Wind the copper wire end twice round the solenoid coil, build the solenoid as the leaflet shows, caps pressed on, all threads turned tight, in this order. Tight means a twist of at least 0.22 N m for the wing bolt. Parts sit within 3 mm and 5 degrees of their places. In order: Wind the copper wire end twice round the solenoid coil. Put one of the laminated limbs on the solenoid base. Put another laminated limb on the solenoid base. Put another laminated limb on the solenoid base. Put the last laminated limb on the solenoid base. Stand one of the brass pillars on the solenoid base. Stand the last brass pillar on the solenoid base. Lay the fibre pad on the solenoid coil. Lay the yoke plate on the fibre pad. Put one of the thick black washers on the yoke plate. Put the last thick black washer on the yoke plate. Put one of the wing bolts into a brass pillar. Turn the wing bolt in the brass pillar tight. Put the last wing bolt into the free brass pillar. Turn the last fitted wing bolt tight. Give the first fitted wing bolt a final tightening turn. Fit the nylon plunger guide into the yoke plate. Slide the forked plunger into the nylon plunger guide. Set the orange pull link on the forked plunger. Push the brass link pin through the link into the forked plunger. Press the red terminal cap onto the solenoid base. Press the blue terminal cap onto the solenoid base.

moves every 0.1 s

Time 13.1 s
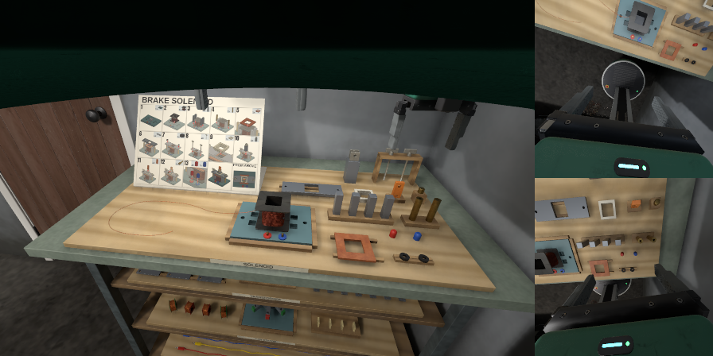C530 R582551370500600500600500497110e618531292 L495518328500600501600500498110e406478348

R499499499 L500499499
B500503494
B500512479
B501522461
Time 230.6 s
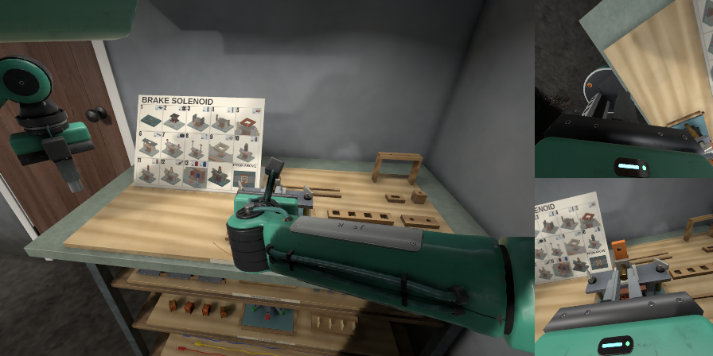C530 R504575367514525596599500486014e570530267 L399569359500600501575499566000e327526301

hold
hold
R500499499
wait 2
R500500500
hold
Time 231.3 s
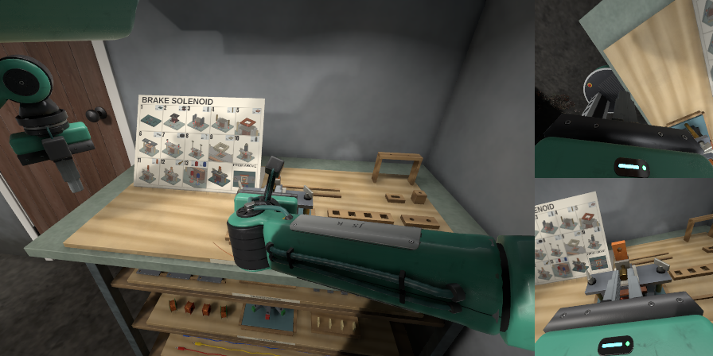C530 R504575368514525596599500486014e570530267 L399569359500600501575499566000e327526301

R501499502
R501499504
R501499505
R501499504
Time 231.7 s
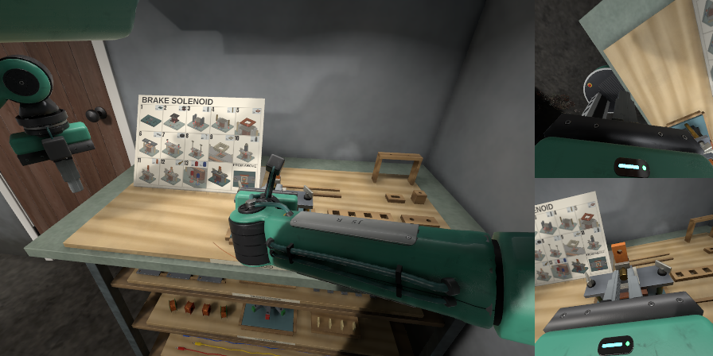C530 R504575370514526596599500486014e570530268 L399569359500600501575499566000e327526301

hold
R500499500
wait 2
R501499502
R501499504
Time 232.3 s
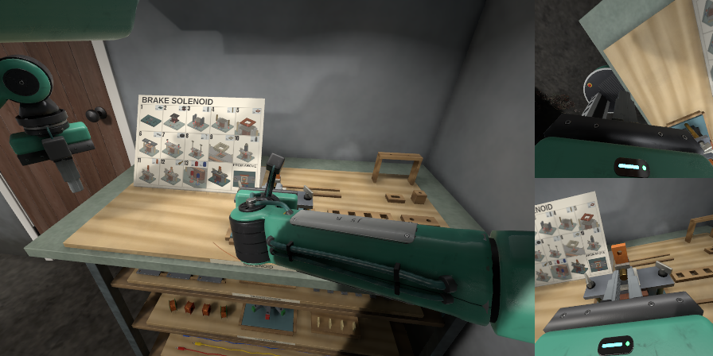C530 R505575371514525596599500486014e570530269 L399569359500600501575499566000e327526301

R501500505
R501500504
hold
hold
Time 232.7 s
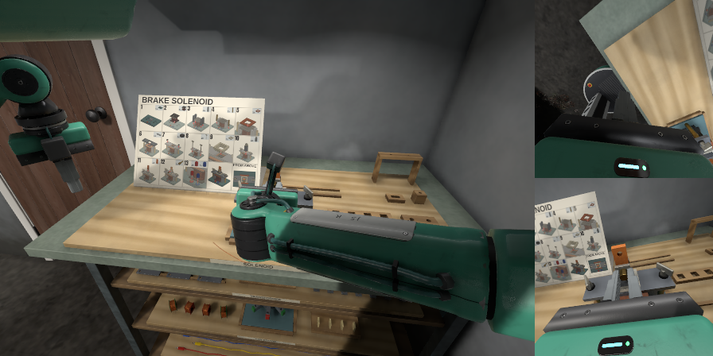C530 R505575371514526596599500486014e569531269 L399569359500600501575499566000e327526301

hold
R500500500 L500498500
hold
hold
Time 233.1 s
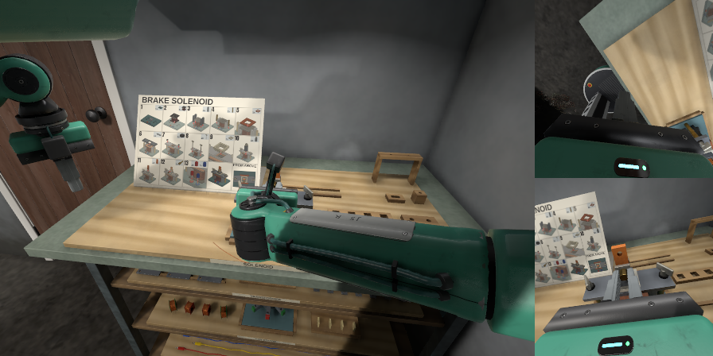C530 R505575371514525596599500486014e569531269 L399569359500600501575499566000e327526301

hold
R500499499 L500498499
hold
hold
hold
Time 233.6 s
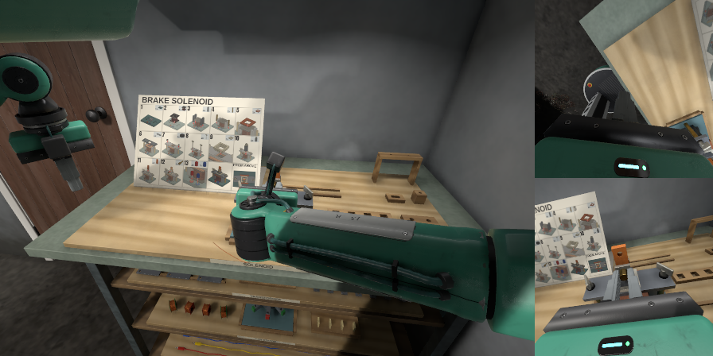C530 R505575371514526596599500486014e569531269 L399568360500600501575499566000e327526301

R500499499500500500511
hold
hold
hold
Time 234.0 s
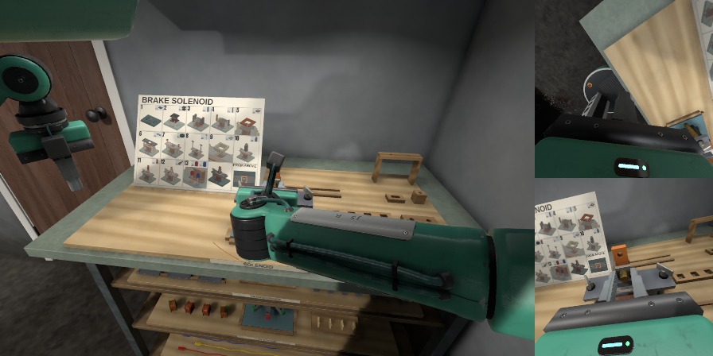C530 R505575371514526596599500486025e569531269 L399568360500600501575499566000e327526301

R500500496
R498499486
R497497478
R500489484
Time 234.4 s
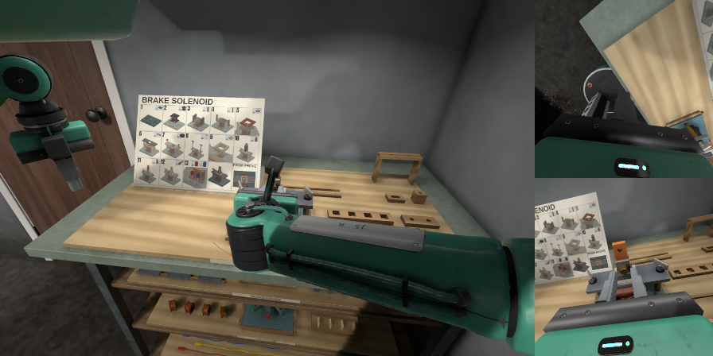C530 R504574365514526596599500486025e570530266 L399568360500600501575499566000e327526301

R509484494497501502500
R530491500489504508500e525480501
R549503501483508513500e536470505
R558513500480511514500e539466508
